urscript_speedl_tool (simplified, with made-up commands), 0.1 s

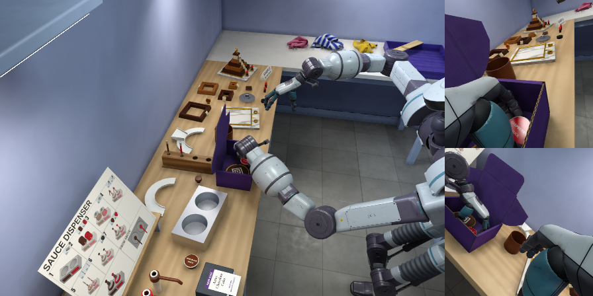R 294 1014 1476, -10 99 0, -99 -10 -5, 119, tips 21 -14 152, 30 129 153, 6 129 155. L 111 1193 1269, 22 97 12, 46 1 -89, 49, tips 21 -21 153, 30 -91 154, 6 -90 154. Base. Camera 1234, -1 66 75, 100 1 0

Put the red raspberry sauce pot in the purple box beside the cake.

right: speedl(in_tool([0.000, 0.000, 0.000, 0.00, 0.00, 0.00]), a=5)
right: rq_move(0)
right: set_thumb([0.000, 0.000, 0.000])
right: set_index([0.000, 0.000, 0.000])
right: set_middle([0.000, 0.000, 0.000])
left: speedl(in_tool([-0.004, 0.001, 0.032, 0.00, 0.00, 0.00]), a=5)
left: rq_move(181)
left: set_thumb([0.000, 0.000, 0.000])
left: set_index([0.000, 0.000, 0.000])
left: set_middle([0.000, 0.000, 0.000])
set_base([0.000, 0.000, 0.00])
